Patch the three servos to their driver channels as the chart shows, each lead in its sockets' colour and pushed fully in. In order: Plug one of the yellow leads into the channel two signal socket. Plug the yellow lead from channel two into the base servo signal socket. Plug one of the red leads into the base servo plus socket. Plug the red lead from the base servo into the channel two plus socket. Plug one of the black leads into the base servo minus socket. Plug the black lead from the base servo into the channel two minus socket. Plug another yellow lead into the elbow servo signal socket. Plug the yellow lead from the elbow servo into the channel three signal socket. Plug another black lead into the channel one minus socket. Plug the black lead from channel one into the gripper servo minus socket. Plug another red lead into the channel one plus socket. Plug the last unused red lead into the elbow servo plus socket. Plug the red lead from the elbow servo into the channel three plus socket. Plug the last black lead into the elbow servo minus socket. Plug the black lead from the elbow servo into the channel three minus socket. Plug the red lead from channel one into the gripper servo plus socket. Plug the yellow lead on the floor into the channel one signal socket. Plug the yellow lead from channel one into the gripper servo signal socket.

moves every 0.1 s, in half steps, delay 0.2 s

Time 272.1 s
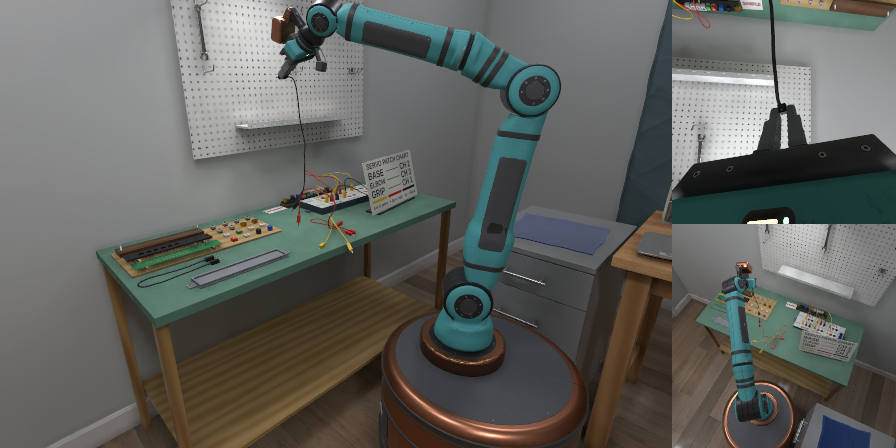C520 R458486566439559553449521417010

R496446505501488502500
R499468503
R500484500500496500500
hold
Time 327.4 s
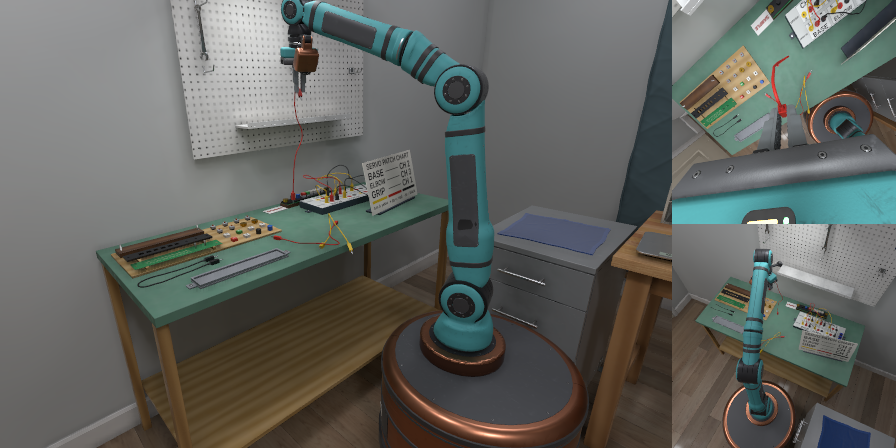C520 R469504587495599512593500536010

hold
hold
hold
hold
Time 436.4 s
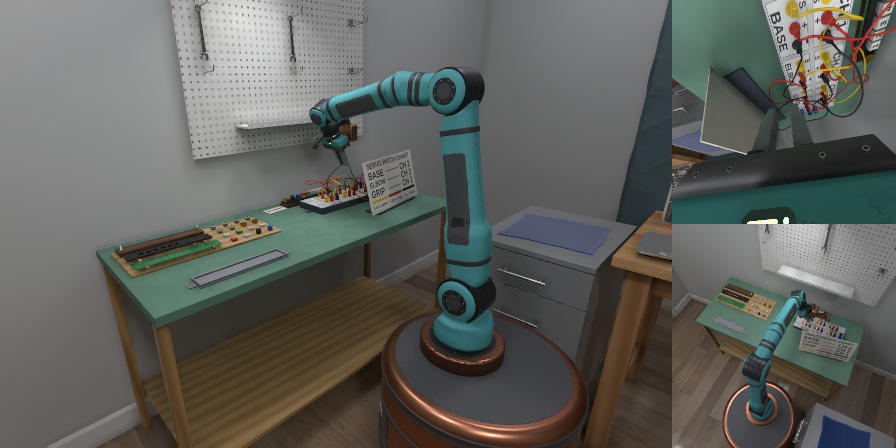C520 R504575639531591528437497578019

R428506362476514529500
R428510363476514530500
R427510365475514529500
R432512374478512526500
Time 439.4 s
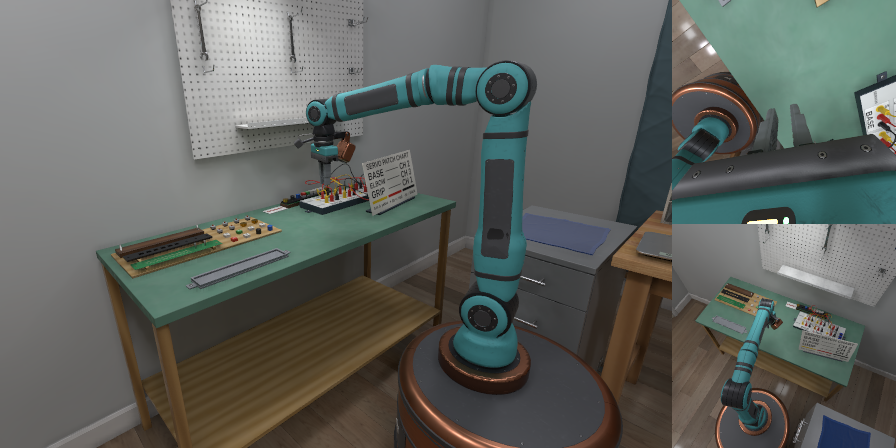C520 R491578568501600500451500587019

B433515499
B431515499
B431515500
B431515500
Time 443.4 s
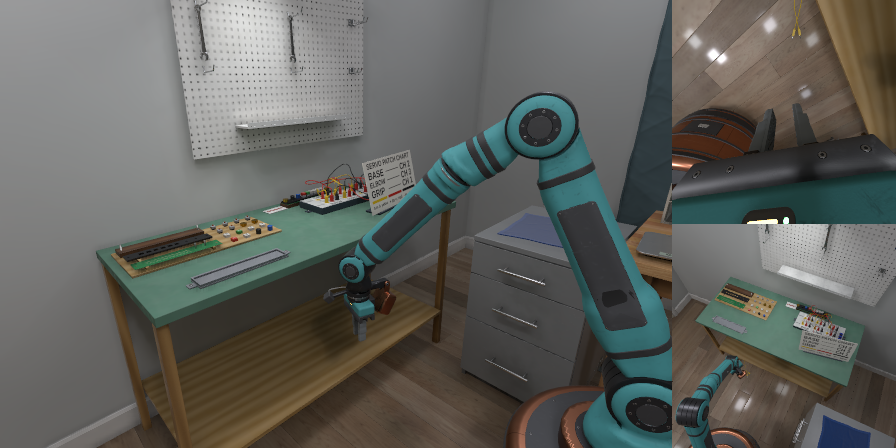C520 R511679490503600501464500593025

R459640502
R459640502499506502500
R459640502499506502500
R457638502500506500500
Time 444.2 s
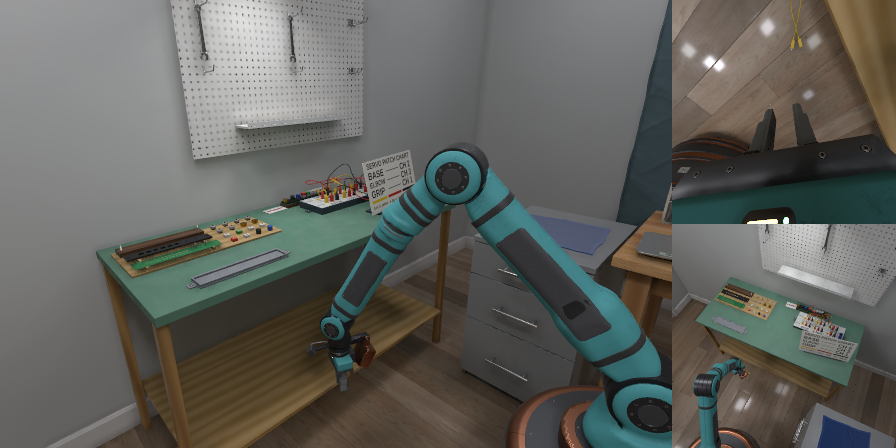C520 R497724491503600501470500595025

R459640504500506500500
R458640506
R458640507501506502500
R460638508
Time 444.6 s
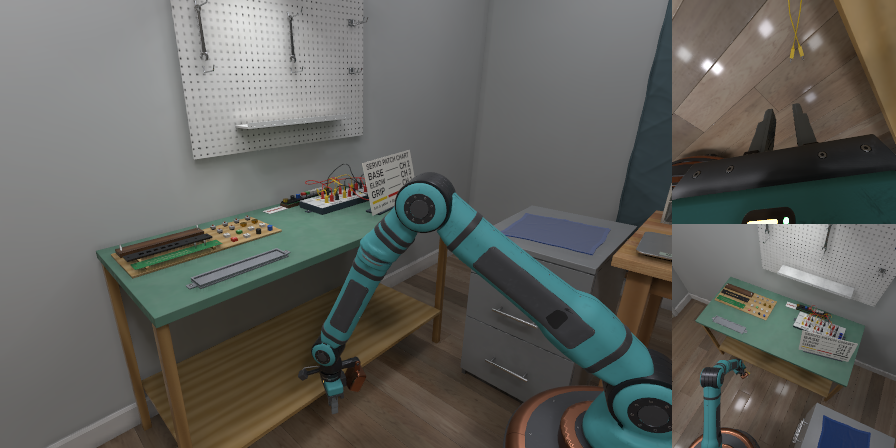C520 R490747492504600501473500596025

R463628506501504502500
R467614506
R474594506
R480572505
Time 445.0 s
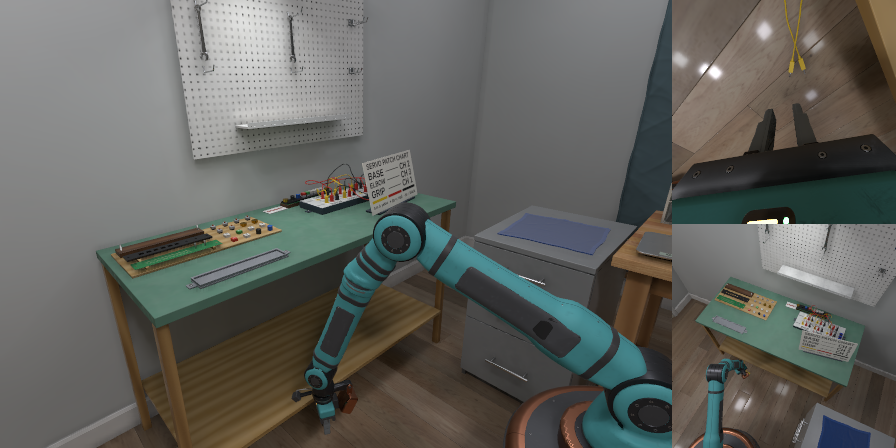C520 R484769493504600501475500597025

R487546503
R491524502
R496510501
R498502501
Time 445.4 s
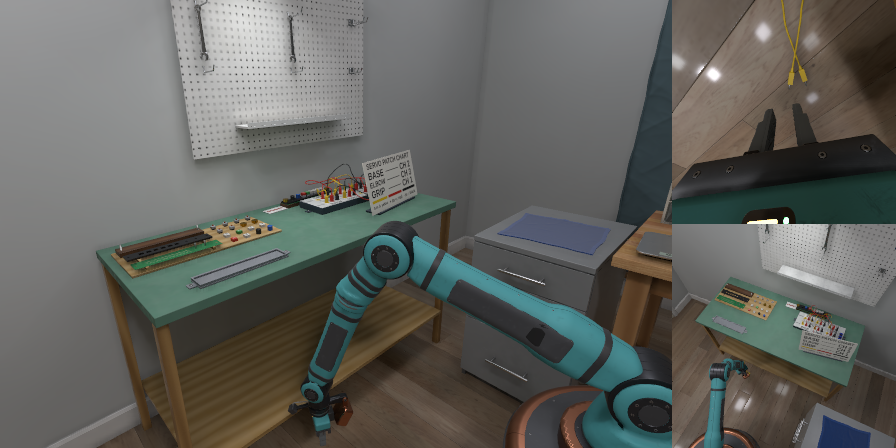C520 R481779494503600501475499597025

hold
hold
hold
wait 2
R500496500
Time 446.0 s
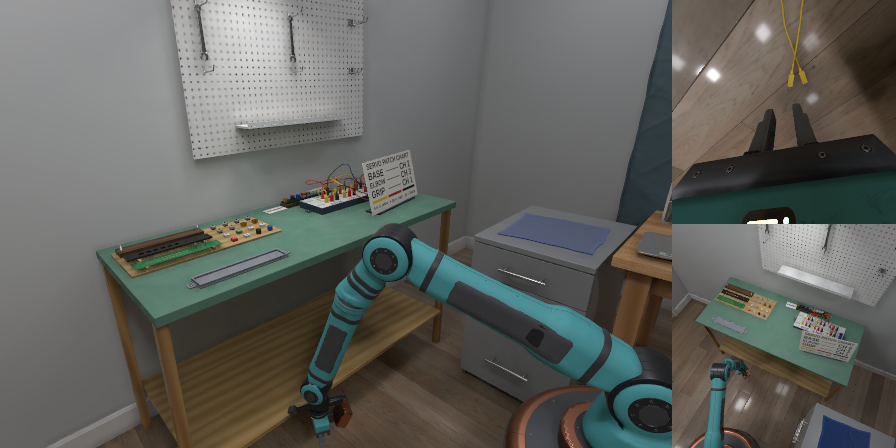C520 R481779494503600502475499597025

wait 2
R500500502501496496500
R500506506506490491500
R501512511510484484500
R505518514514478479500
R505524518518474474500
R504528520520472471500
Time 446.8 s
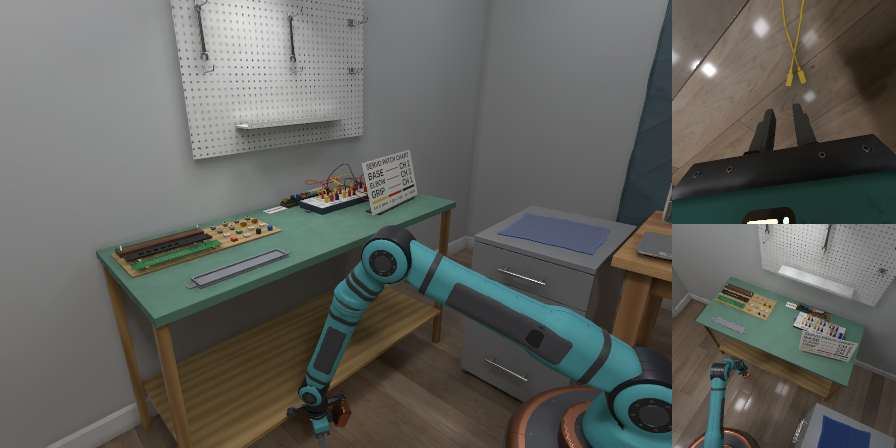C520 R481781495508600505469498595025

R502530522522470470500
R501532522523470471500
R498532523523470471500
R498534524522470471500
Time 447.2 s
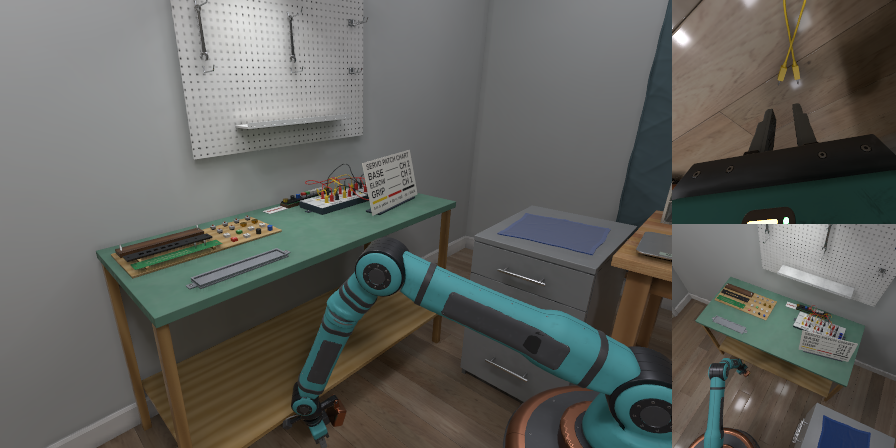C520 R481786498522596518454494589025

R493536524523468469500
R492538523522468469500
R490540520522470474500
R489538520519474477500
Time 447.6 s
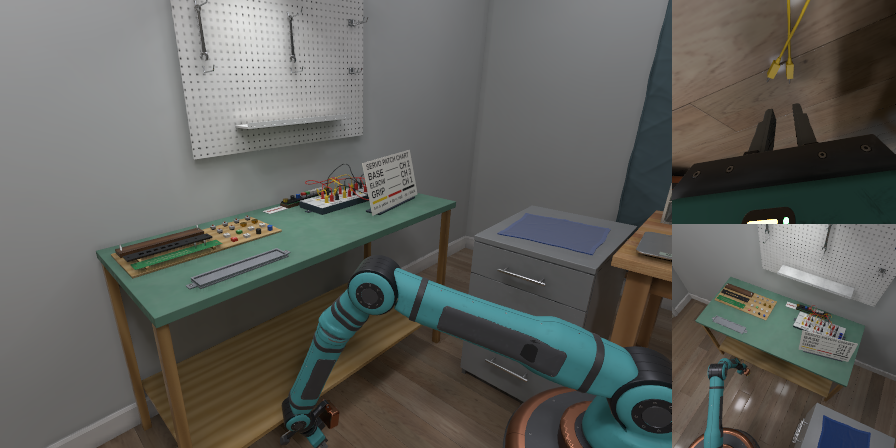C520 R481791502533588533439493579025

R488540516514482483500
R491538516508488488500
R493530513506494494500
R496518507
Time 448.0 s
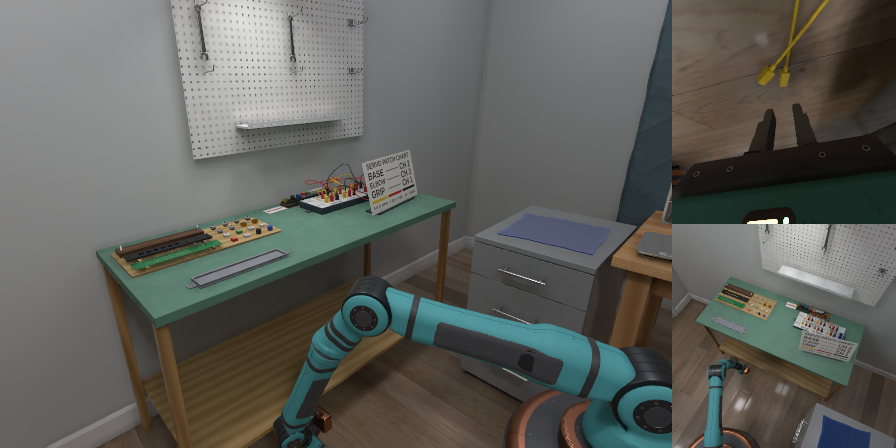C520 R479798505538580546428495569025

R497508503
hold
hold
hold
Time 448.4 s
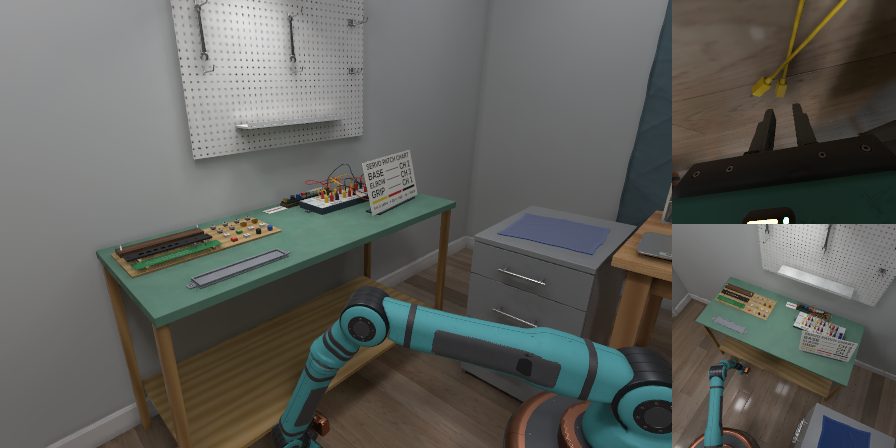C520 R478802506539578548427495568025

hold
R499512501
R497528503499498501500
R497538503
R499534501
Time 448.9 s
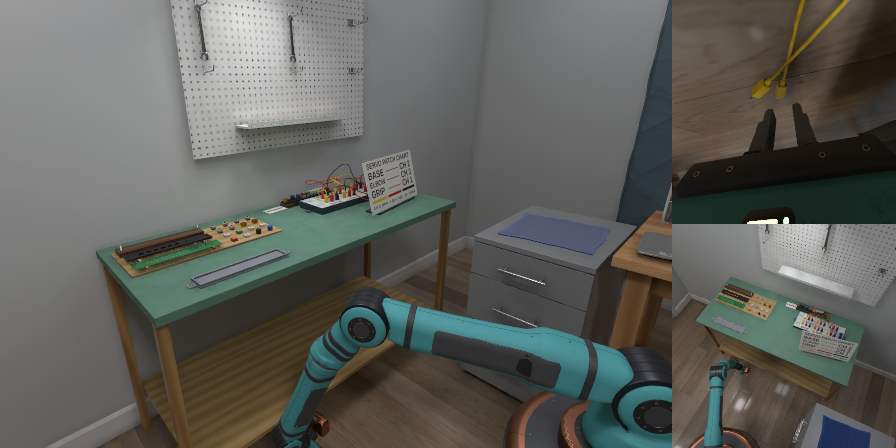C520 R478803506539578548427495568025

R500522500
R500512500
R494504497
R490500495
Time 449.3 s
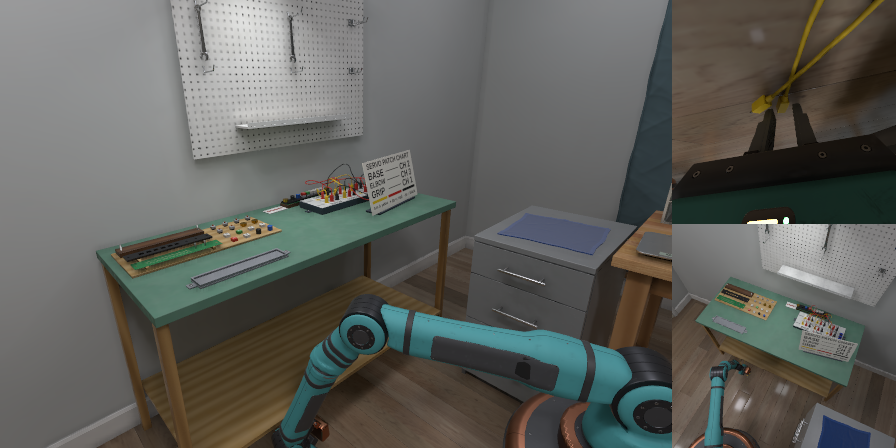C520 R478809506538579548426495567025

R485498492
R485496492
hold
hold
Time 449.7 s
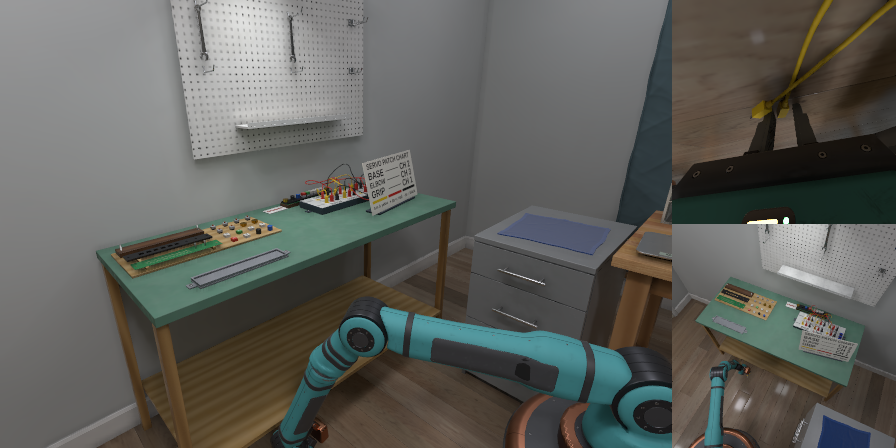C520 R476809506538579548426495567025

hold
hold
hold
R499498499500500500475
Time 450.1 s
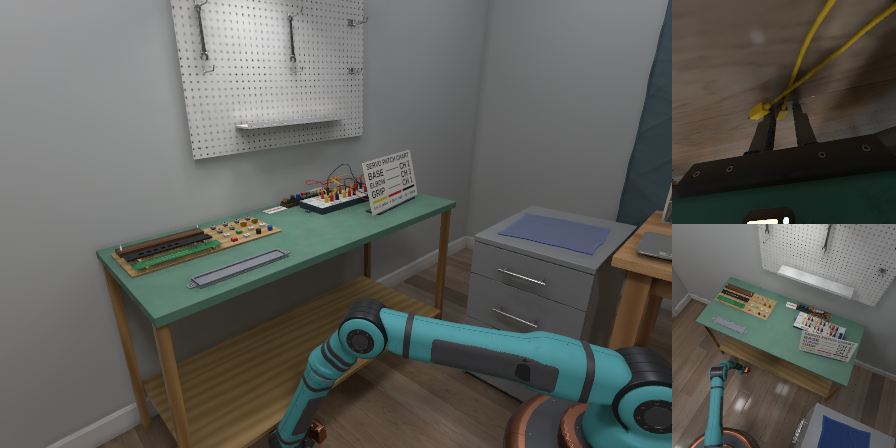C520 R475809505538579548426495567025

hold
hold
hold
hold
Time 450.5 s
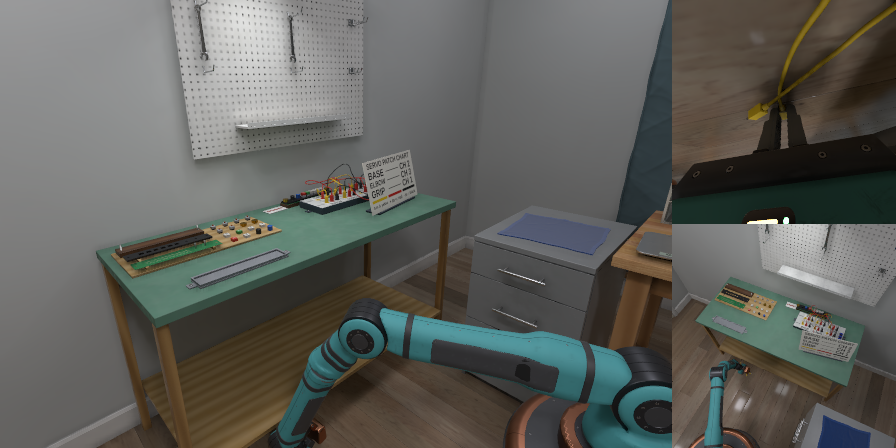C520 R475809505538579548426495567010

hold
R518490510499502499504
R537484525499506499500
R564470542499510496500
R584458556497512494500
R600448564497514491500
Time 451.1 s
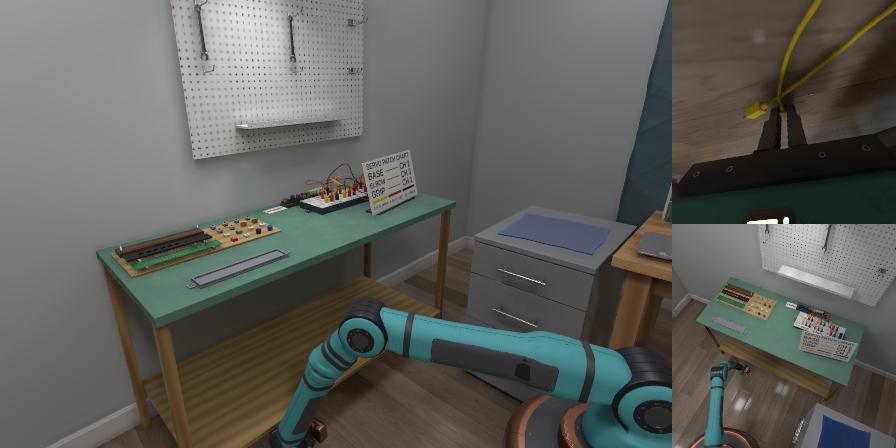C520 R478808507540579547427496568010

R609440568497516492500
R612428565497516492500
R612416556497516492500
R603398539498512493500
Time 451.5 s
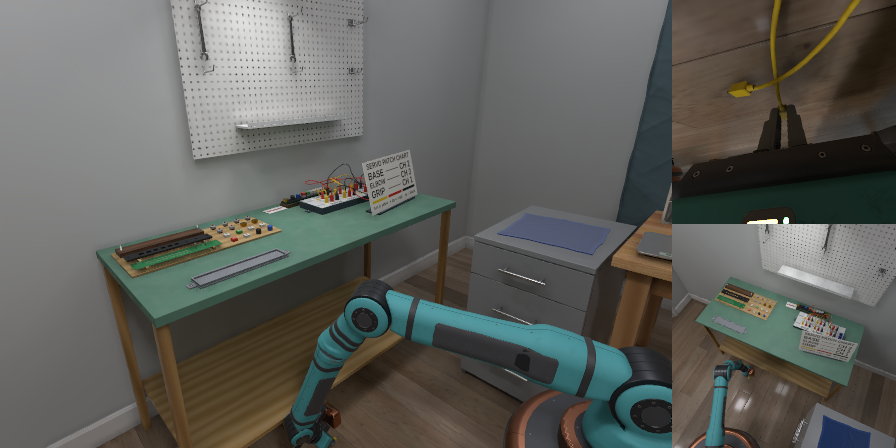C520 R494800517546578543432499574010

R595384524498510493500
R583372508
R575364495497504495500
R565360484493496492500
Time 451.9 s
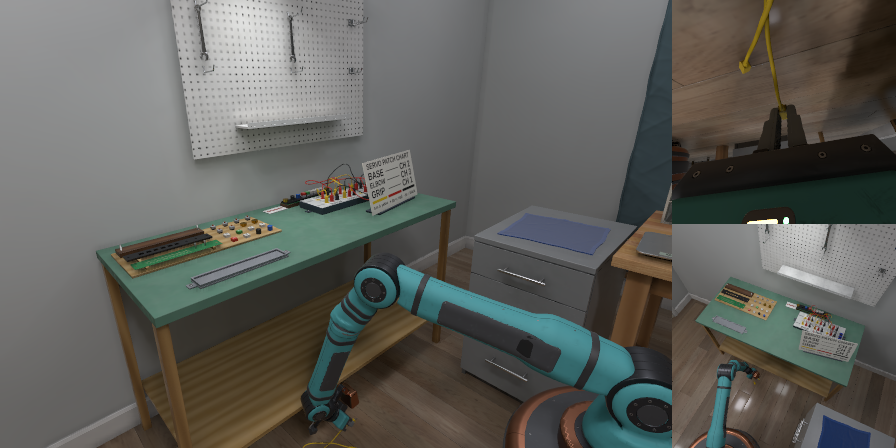C520 R510785523551577539437503578010

R558358477490486487500
R555356472485478483500
R552356470484472482500
R549354471482470482500
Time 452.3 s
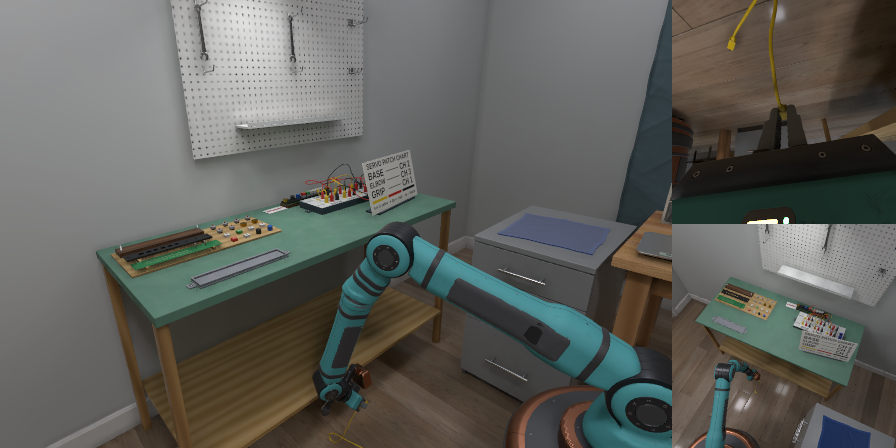C520 R520763521553576537435508575010

R544354470481468482500
R541354471482466481500
R538352471481464482500
R535352474480464482500
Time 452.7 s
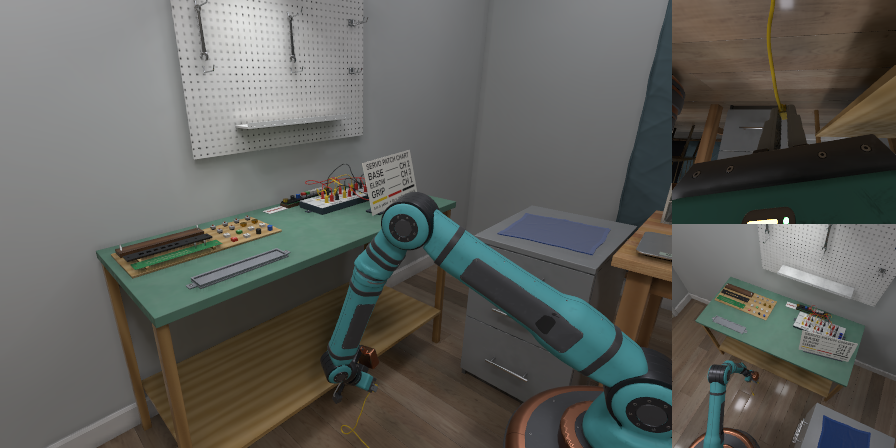C520 R528741517554575539425522562010

R530350476483462483500
R526350478482462483500
R520350479484460484500
R517350480483460484500
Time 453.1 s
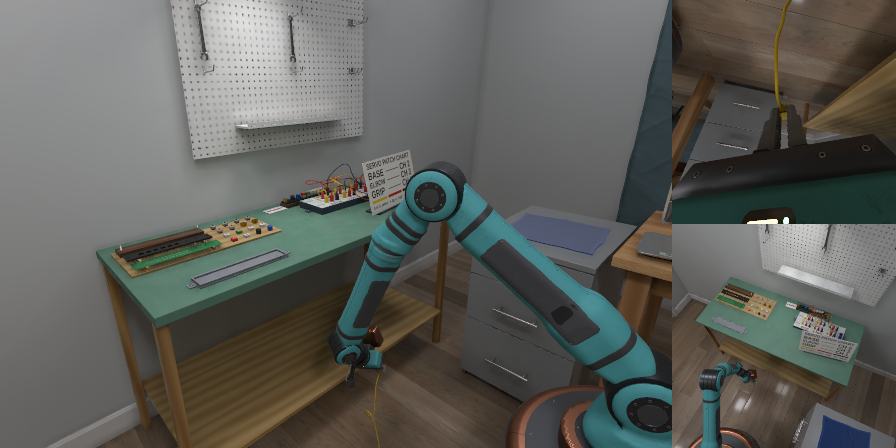C520 R533717512552574543416535543010

R512348482485458485500
R511348483484458484500
R510348483486456485500
R509348482487456484500
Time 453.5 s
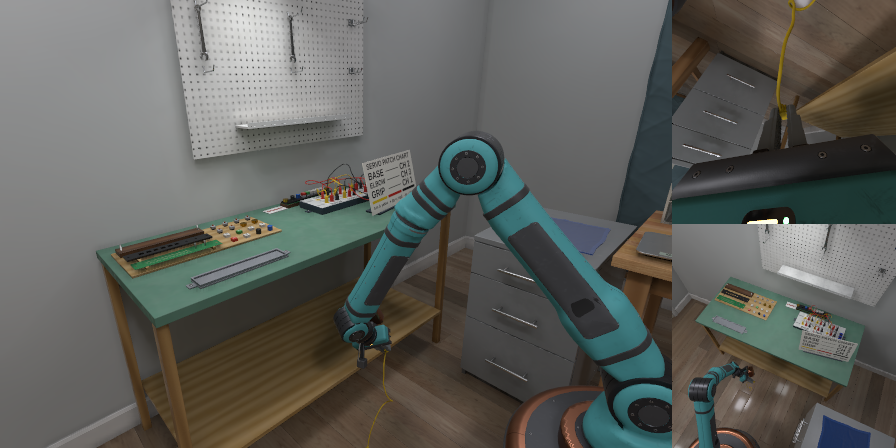C520 R536694509548574548413545519010

R508348483488456483500
R509348483489456483500
R510348484490454484500
R509348485491454483500
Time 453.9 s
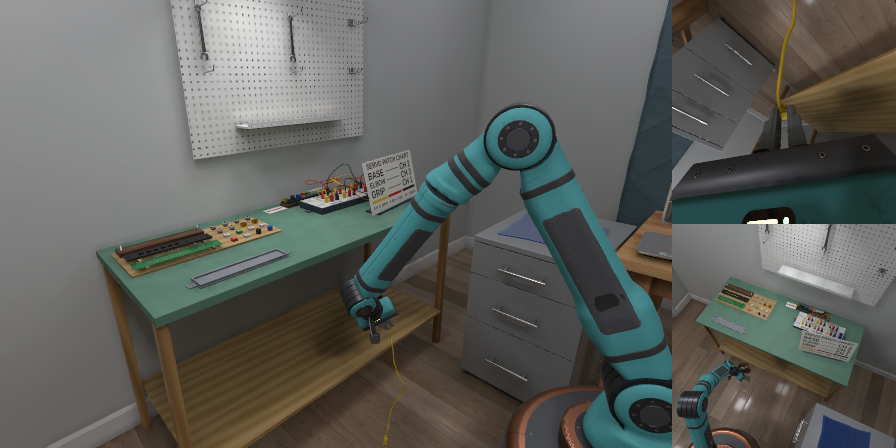C520 R537670506542573553415553494010

R509348483493454483500
R508348484492454482500
R508348484494454481500
R508346486495454481500
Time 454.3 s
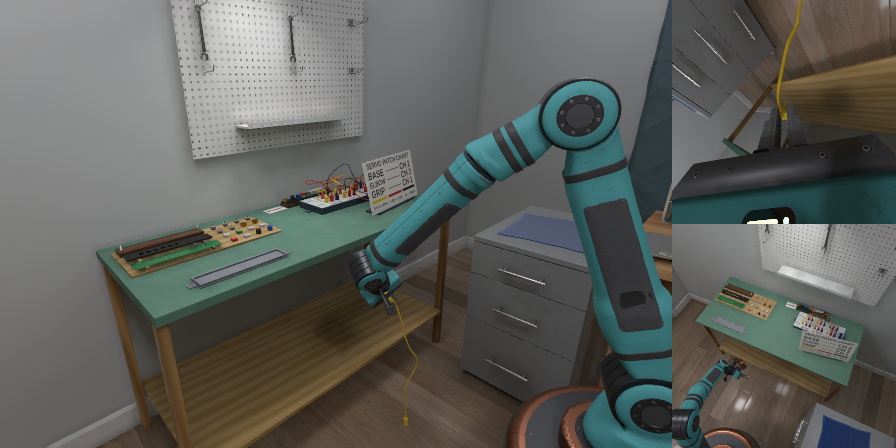C520 R538646504535572559426560471010

R507346488497456480500
R504346490498456477500
R503346492498456476500
R502346494500456476500
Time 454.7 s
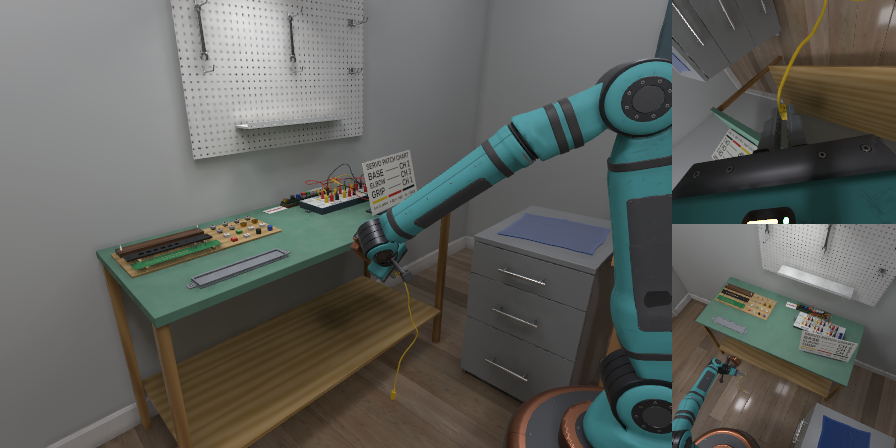C520 R539621502527571565442566452010

R500346497499456476500
R499344498500456474500
R497344499501458473500
R496344500503458471500
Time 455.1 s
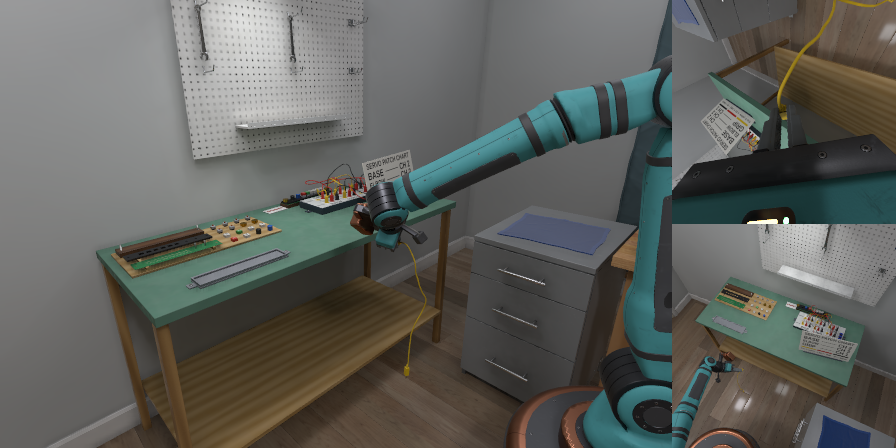C520 R538597501519568570465572440010

R496344501505460470500
R497346503506460469500
R496344503505460469500
R494344502506460468500
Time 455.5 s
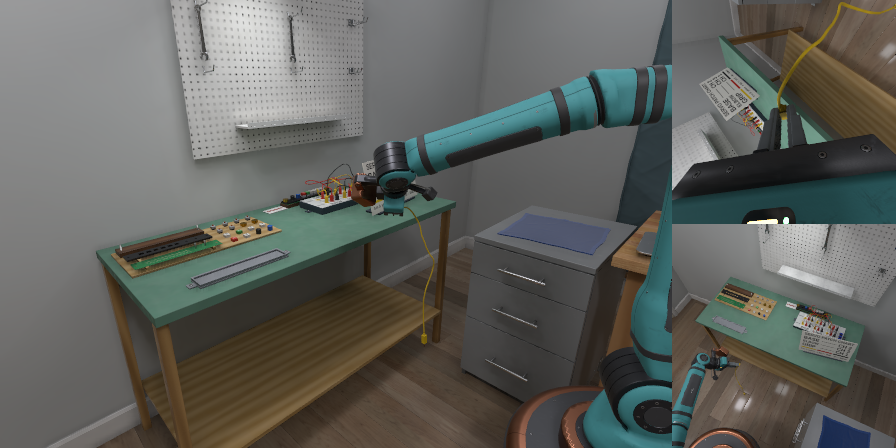C520 R537573501513565575492576435010

R494344502505462466500
R496344501507464467500
R495346503507464467500
R497346503510464465500
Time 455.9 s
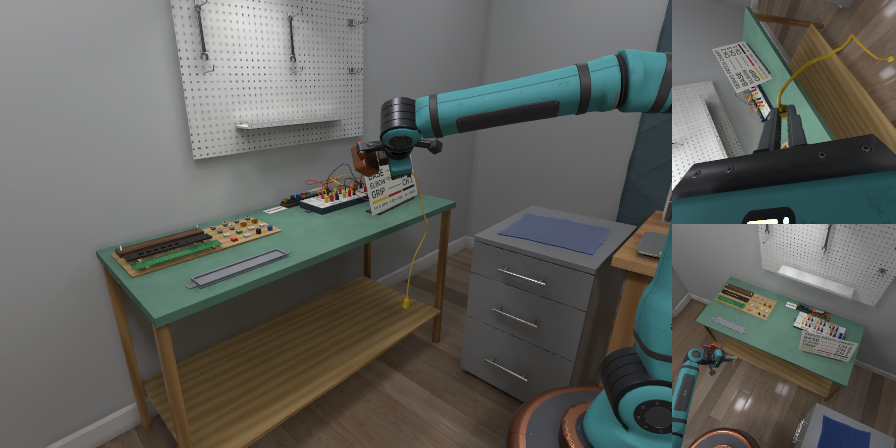C520 R536548501508561579520576439010

R496346503509466466500
R496356502509470468500
R496370502507474472500
R496394501507482482500
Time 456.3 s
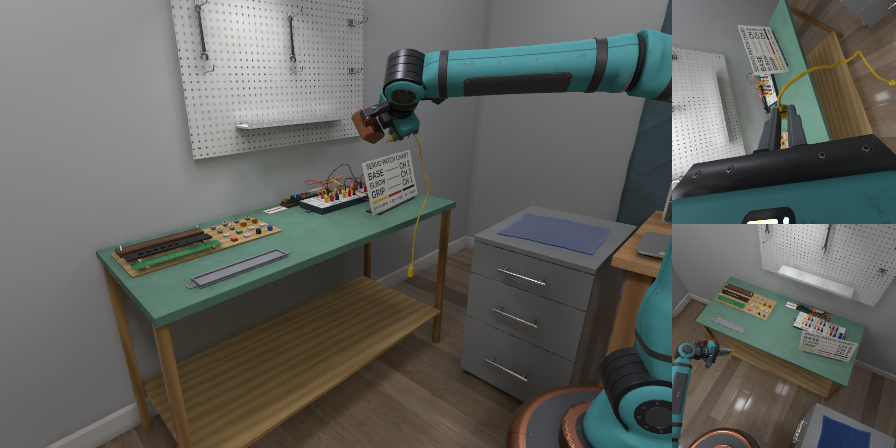C520 R535524502503557582545572448010

R498416501506488492500
R500444500504494499500
R503466500
hold
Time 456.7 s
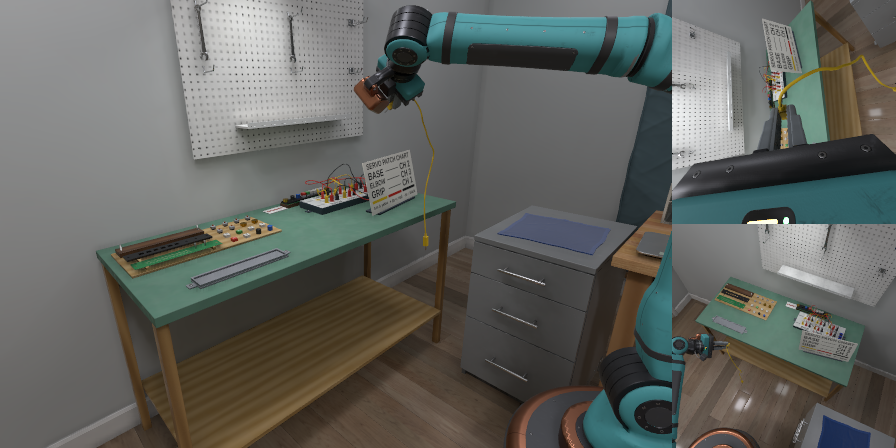C520 R534507502500554584557569456010

R503492500501500502500
hold
hold
hold
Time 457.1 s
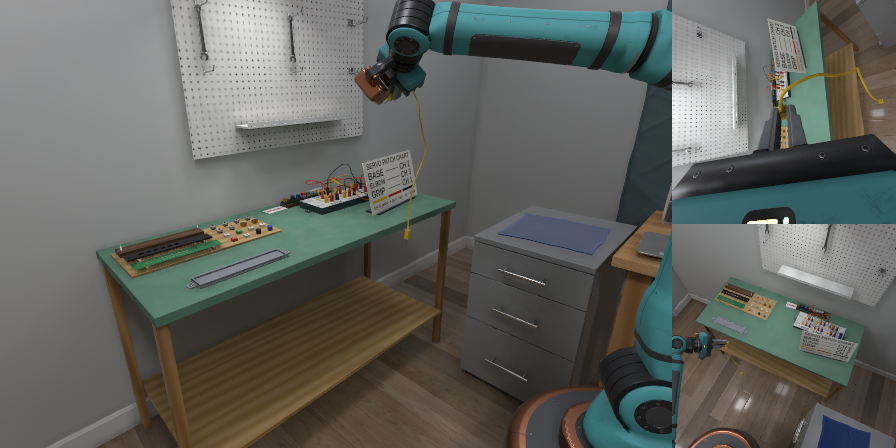C520 R534505502499553585557570457010

hold
hold
R504498499
hold
